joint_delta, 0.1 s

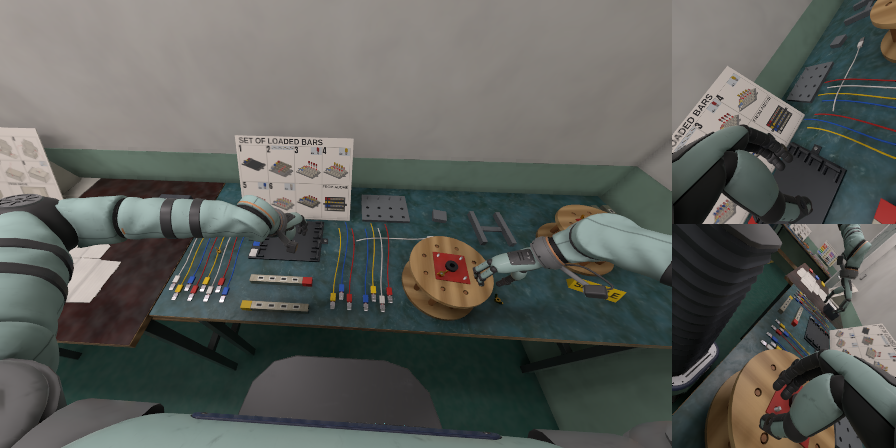R joints 31 93 -53 111 138 -57 -58, 337 -350 172, -1 -4 -100, 17 99 -4, 26, tips 13 20 105, 20 59 105, 5 59 105. L joints 65 59 -79 120 58 -70 89, 439 129 173, 0 0 -100, -94 34 0, 40, tips 13 -13 105, 20 -65 105, 6 -66 105. Torso joints 386. Base. Head 3 49. Camera 79 3 664, 65 3 -76, 5 -100 0

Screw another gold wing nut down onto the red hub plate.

R504464508439575358383499t500500500i500500500m500500499 L500500500500500500500501t500500500i500500500m500500500 B500500500
